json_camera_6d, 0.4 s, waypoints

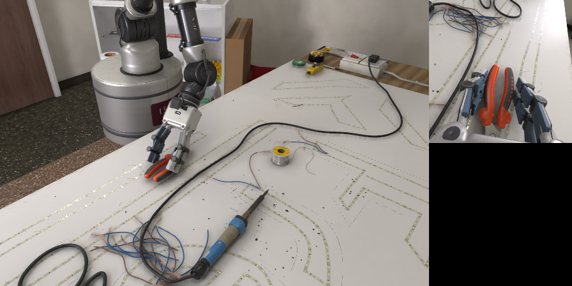R -136 45 913, -38 92 -12, -85 -29 44, 58. Camera 585, -1 -83 -56
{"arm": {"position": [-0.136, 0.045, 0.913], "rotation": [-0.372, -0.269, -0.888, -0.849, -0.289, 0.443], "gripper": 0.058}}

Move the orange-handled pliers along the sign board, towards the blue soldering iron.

{"arm": {"position": [-0.135, 0.049, 0.916], "rotation": [-0.374, -0.268, -0.888, -0.847, -0.291, 0.445], "gripper": 0.035}}
